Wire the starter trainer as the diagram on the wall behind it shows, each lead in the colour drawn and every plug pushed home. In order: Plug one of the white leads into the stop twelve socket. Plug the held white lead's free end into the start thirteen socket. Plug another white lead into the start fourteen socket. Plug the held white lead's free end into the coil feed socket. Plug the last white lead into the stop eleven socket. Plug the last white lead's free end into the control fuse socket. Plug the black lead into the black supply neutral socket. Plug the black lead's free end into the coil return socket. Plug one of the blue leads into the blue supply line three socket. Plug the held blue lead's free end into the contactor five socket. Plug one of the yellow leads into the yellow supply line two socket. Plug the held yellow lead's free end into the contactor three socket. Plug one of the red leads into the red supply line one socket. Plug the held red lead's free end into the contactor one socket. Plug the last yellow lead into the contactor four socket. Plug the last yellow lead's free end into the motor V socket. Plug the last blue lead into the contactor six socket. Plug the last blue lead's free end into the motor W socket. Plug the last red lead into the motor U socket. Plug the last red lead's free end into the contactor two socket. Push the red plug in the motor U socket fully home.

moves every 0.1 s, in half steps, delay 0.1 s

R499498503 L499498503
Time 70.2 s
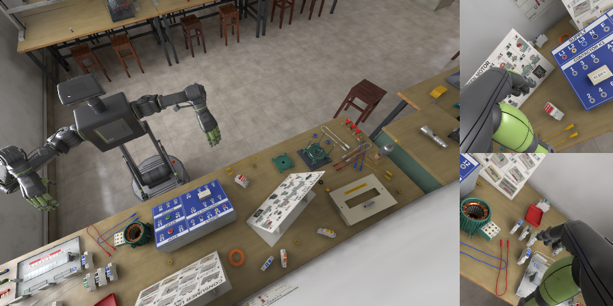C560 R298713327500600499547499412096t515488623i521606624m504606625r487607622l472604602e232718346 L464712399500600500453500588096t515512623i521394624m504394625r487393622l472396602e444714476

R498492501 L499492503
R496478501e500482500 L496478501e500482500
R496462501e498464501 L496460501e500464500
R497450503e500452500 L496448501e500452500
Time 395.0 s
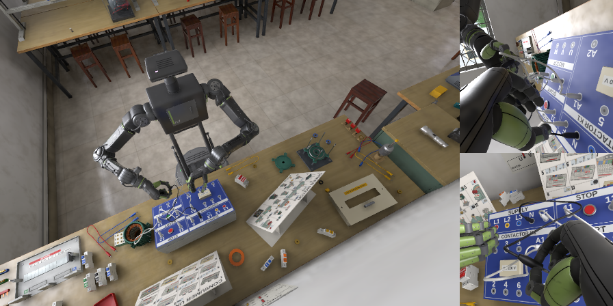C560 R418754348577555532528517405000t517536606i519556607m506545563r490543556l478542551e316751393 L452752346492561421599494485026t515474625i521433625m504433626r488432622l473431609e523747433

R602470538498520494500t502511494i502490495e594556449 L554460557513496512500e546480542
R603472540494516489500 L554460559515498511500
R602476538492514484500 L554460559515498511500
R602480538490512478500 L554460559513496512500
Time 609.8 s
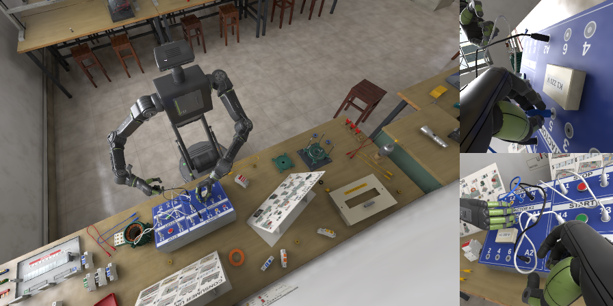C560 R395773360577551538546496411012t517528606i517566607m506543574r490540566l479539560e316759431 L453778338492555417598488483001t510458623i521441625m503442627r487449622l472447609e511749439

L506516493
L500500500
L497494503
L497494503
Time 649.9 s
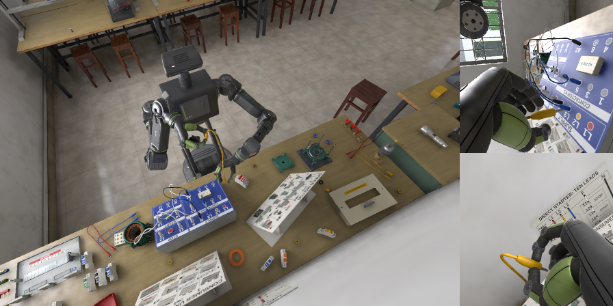C560 R474656351596524483483500401000t519535607i523555607m506545563r490543556l478542550e405713367 L484742351484567428598502481025t515474624i521433625m504433625r488433622l473431609e544736441

Rt504512494i498490494
hold
hold
Rt502512493i501492495
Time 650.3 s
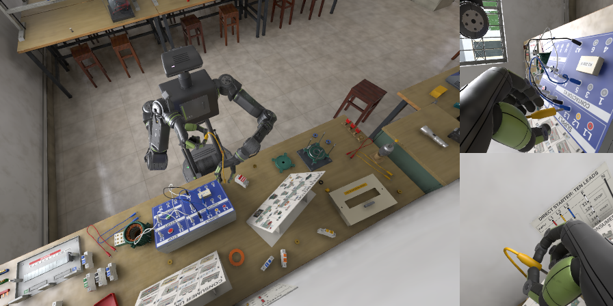C560 R474656352596524483483500401000t521535607i519555607m506545563r490543556l478542550e405713367 L484742351484567428598502481025t515474624i521433625m504433625r488433622l473431609e544736441

hold
Lm500501500r500502500l500501500
Rt500511494 Lt500496500i500504500m500504500r500506500l500505500
hold
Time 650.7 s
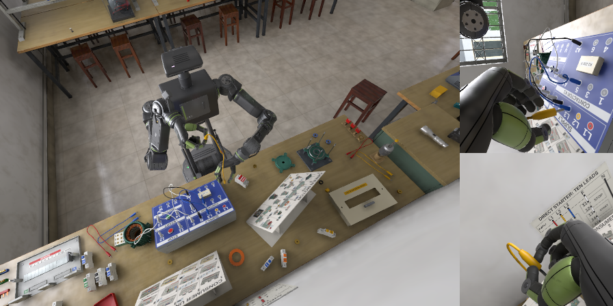C560 R474656351596524483483500401000t522536606i520556607m506545563r490543556l478542550e405713367 L484742351484567428598502481025t515474624i521433625m504433625r488433622l473431609e544736441

Li500505500m500504500r500506500l500505500
Lt500497500i500505500m500505500r500506500l500505500
Lt500497500i500505500r500506500
Lt500497500i500505500m500505500r500506500l500505500
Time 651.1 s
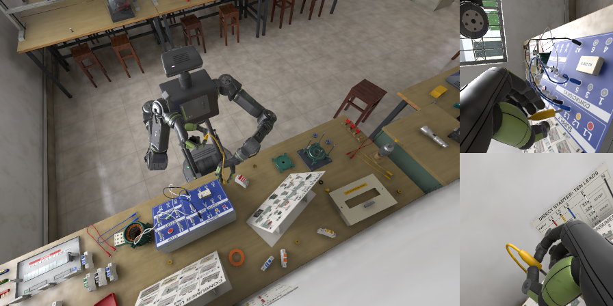C560 R474656352596524483483500401000t522536606i520556607m506545563r490543556l478542550e405713367 L484742351484567428598502481015t515469624i521440625m504439625r488442622l473438609e544736441

Lt500496500i500505500m500505500r500506500l500505500
Lt500496500i500505500m500505500
Lt500496500i500505500m500505500l500505500
Lt500499500i500502500m500501500r500502499l500505500
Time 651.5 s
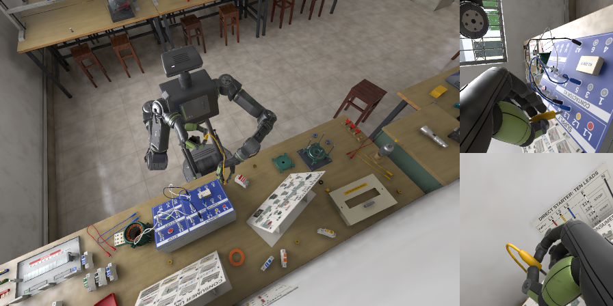C560 R474656352596524483483500401000t522536606i520556607m506545563r490543556l478542550e405713367 L484742351484567428598502481006t515466624i521445626m504444626r488448622l473444609e544736441

Lt500491497i499504498m500502498
Rt499511495i500490494 Lt501483493i499507496m501504497
Lt502480492i499508496m501506497
Lm501508496
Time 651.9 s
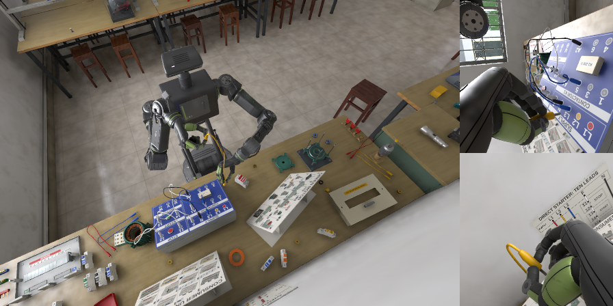C560 R474656352596524483483500401000t521536606i519556607m506545563r490543556l478542550e405713367 L484742351484567428598502481000t516461623i521449624m504444625r488449621l473448609e544736441

Ri502491495 Lt500488496i500506498r500501500
Lt499493498i500504499m500506498l500501500
Lm500504499r500501500
Lt500491497i499505498m500504499r500501500
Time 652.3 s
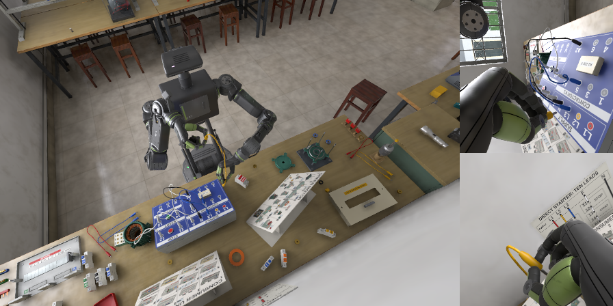C560 R474656352596524483483500401000t520536606i519556607m506545563r490543556l478542550e405713367 L484742351484567428598502481000t517459623i521449624m504446625r488450621l473449609e544736441

Li499506498r500502500l500501500
Lt501490496i499508497m500503499l500501500
Lt501488495i500510496l500501500
Lt501490496i500508497m500501500r500499500l499500500
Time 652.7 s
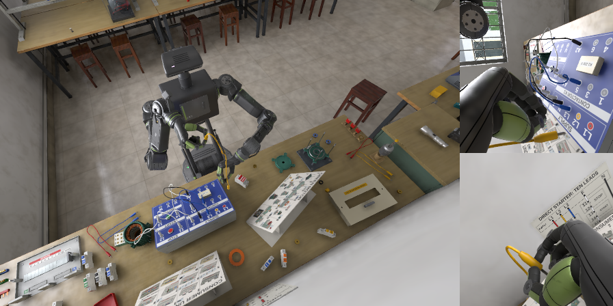C560 R474656351596524483483500401000t520536606i519556607m506545563r490543556l478542550e405713367 L484742351484567428598502481000t515457622i521448625m504450624r488452621l473450609e544736441

Lt501499499i500500499m500494501r499492501l498493501
Lt500512502i500488501m500488501r499483502l499485501
Lt500516503i500485501m500487501r500486500l500482500
Lm500489501r501492499l501488499
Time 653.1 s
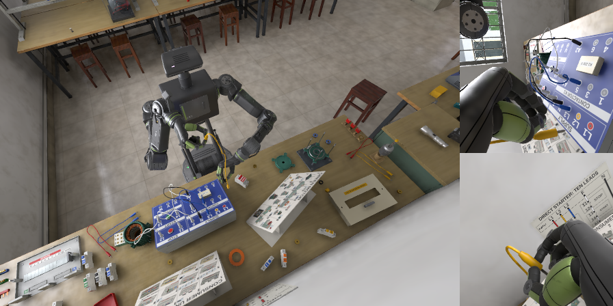C560 R474656351596524483483500401000t520536606i519556607m506545563r490543556l478542550e405713367 L484742351484567428598502481005t515462623i521442625m504442625r487441623l471440610e544736441

Lt500508501i499494500r501494499l501494499
Lr500496500
hold
hold
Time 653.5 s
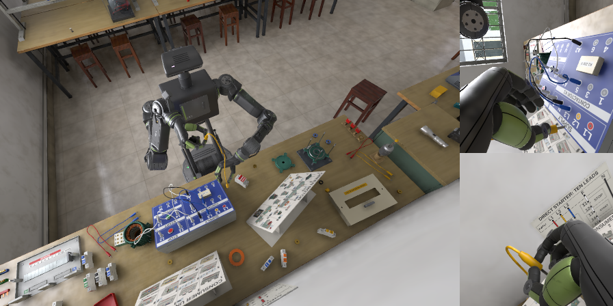C560 R474656351596524483483500401000t520536606i519556607m506545563r490543556l478542550e405713367 L484742351484567428598502481024t515473625i521433626m504434626r488433622l472431609e544736441

hold
hold
hold
hold
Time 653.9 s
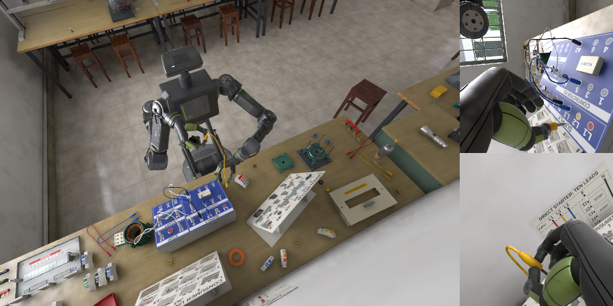C560 R474656351596524483483500401000t520536606i519556607m506545563r490543556l478542550e405713367 L484742351484567428598502481025t515473625i521433626m504433626r488433622l472431609e544736441

hold
hold
hold
hold
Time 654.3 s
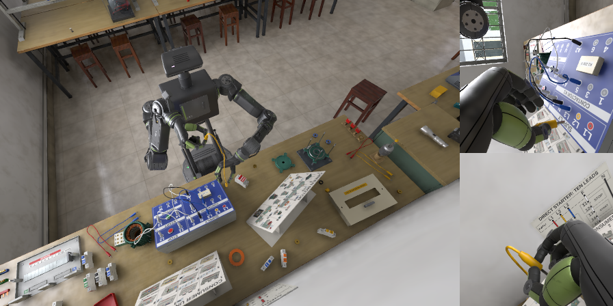C560 R474656351596524483483500401000t520536606i519556607m506545563r490543556l478542550e405713367 L484742351484567428598502481025t515473625i521433626m504433626r488433622l472431609e544736441

hold
Rt500510495i502490494
hold
hold
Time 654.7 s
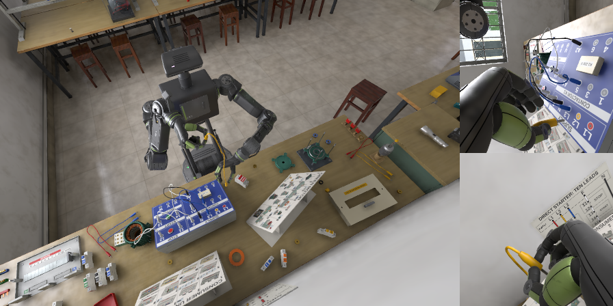C560 R474656351596524483483500401000t519536606i521556607m506545563r490543556l478542550e405713367 L484742351484567428598502481025t515473625i521433626m504433626r488433622l472431609e544736441

hold
hold
hold
hold
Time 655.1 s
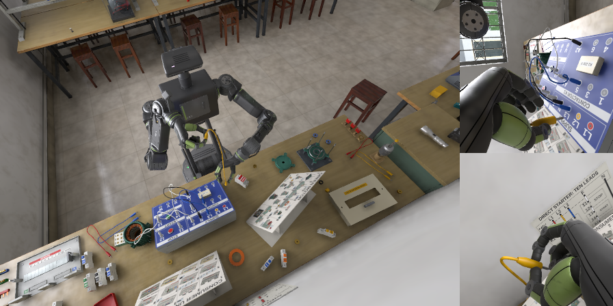C560 R474656352596524483483500401000t518536606i523556607m506545563r490543556l478542550e405713367 L484742351484567428598502481025t515473625i521433626m504433626r488433622l472431609e544736441

hold
hold
hold
hold
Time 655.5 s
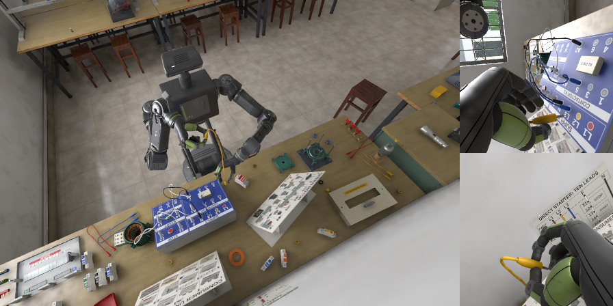C560 R474656351596524483483500401000t518536606i523556607m506545563r490543556l478542550e405713367 L484742351484567428598502481025t515473625i521433626m504433626r488433622l472431609e544736441

hold
Rt504510495i498489493
hold
hold
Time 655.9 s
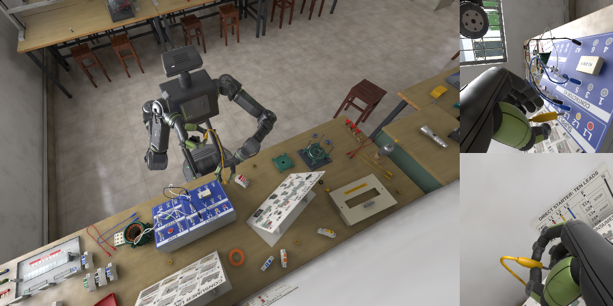C560 R474656351596524483483500401000t518536606i520556607m506545563r490543556l478542550e405713367 L484742351484567428598502481025t515473625i521433626m504433626r488433622l472431609e544736441

Ri502491495
hold
hold
hold
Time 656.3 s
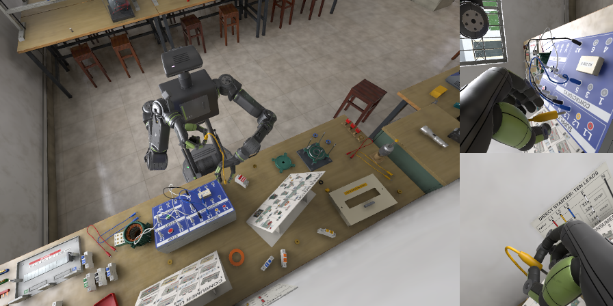C560 R474656351596524483483500401000t520536606i520556607m506545563r490543556l478542550e405713367 L484742351484567428598502481025t515473625i521433626m504433626r488433622l472431609e544736441

hold
Rt500510495i500490494
hold
hold
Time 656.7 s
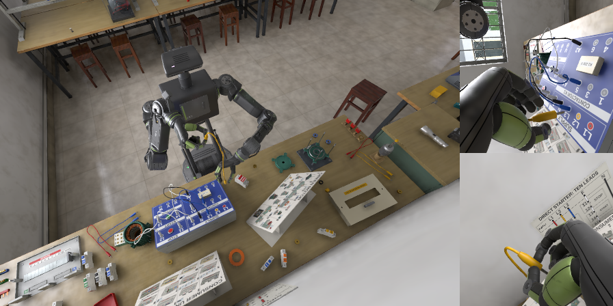C560 R474656351596524483483500401000t520536606i519556607m506545563r490543556l478542550e405713367 L484742351484567428598502481025t515473625i521433626m504433626r488433622l472431609e544736441

hold
hold
hold
hold
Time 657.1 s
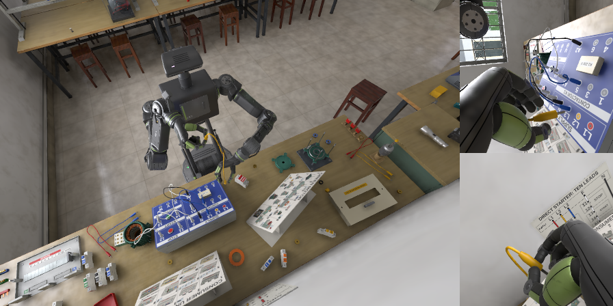C560 R474656351596524483483500401000t520536606i519556607m506545563r490543556l478542550e405713367 L484742351484567428598502481025t515473625i521433626m504433626r488433622l472431609e544736441

hold
hold
hold
hold
L499500496510498498500
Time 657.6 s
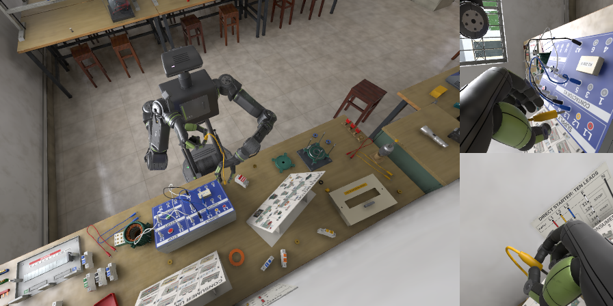C560 R474656352596524483483500401000t520536606i519556607m506545563r490543556l478542550e405713367 L484742351484567428598502481025t515473625i521433626m504433626r488433622l472431609e544736441

L500500489518498495500
L499500492514500497500
hold
hold
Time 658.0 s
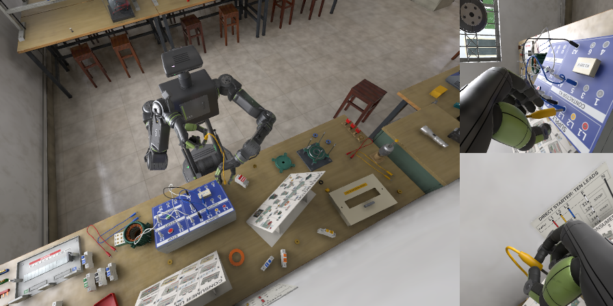C560 R474656351596524483483500401000t520536606i519556607m506545563r490543556l478542550e405713367 L484743349486574434598502482025t515473625i521433626m504433626r488433622l472431609e541733438

hold
hold
hold
hold
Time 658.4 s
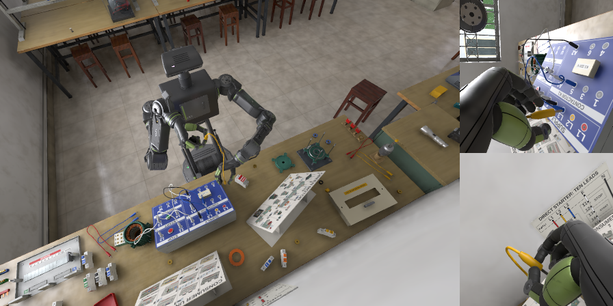C560 R474656352596524483483500401000t520536606i519556607m506545563r490543556l478542550e405713367 L484743349486574434598502482025t515473625i521433626m504433626r488433622l472431609e542733438

hold
Lt500494500i500506500m500506500r500505500l500505500
hold
Lt500494500i500506500m500506500r500505500l500505500
Lt500495500i500506500m500506500r500505500l500505500
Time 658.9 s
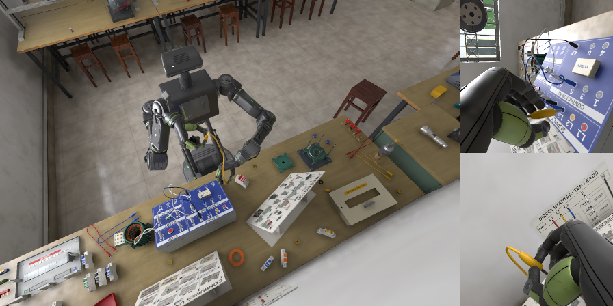C560 R474656351596524483483500401000t520536606i519556607m506545563r490543556l478542550e405713367 L484743349486574434598503482014t515468625i521439626m504439626r488438622l472436609e542733438

Lt500495500i500506500m500506500r500505500l500505500
Lt500495500i500507500m500506500r500505500l500505500
Lt500500499i500502499m500506499r500505500l500505500
Rt499510495 Lt500496498i500504498m500501499r500508500l500508500
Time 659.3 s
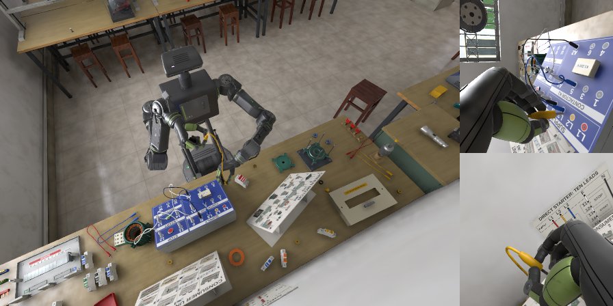C560 R474656351596524483483500401000t520536606i519556607m506545563r490543556l478542550e405713367 L484743349486574434598503482006t515465625i521443627m504446626r487444622l472442609e542733438

Lt501487496i500508497m500501499
Lt502479493i500511496m500502498
Lt503478492i499514495m500504498
Lt503480492m500504498
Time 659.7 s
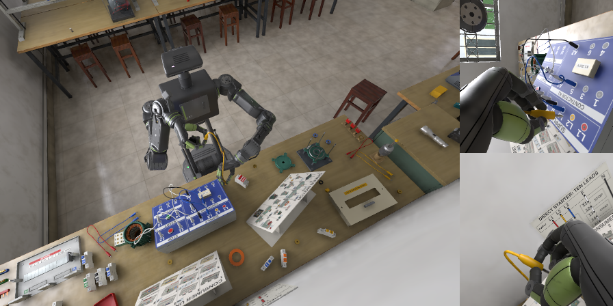C560 R474656351596524483483500401000t517536606i519556607m506545563r490543556l478542550e405713367 L484743349486574434598503482001t514461623i522442626m504447624r487450622l472448609e542733438

Lm501504498r500501500l500501500
hold
Li499516494
Lt503486495i499514495m500503499
